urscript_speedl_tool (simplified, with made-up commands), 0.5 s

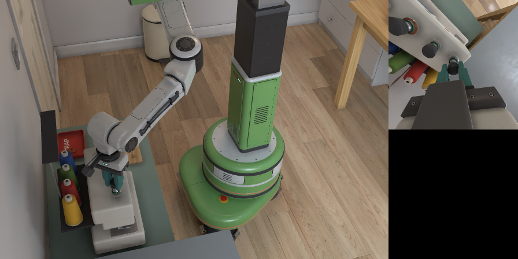R -239 1114 945, 0 100 0, 92 0 -40, 26. Base. Camera 2128, 0 69 73, 100 0 0

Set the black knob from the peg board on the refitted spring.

speedl(in_tool([0.000, -0.001, 0.000, 0.00, 0.00, 0.00]), a=5)
rq_move(144)
set_base([0.000, 0.000, 0.000])
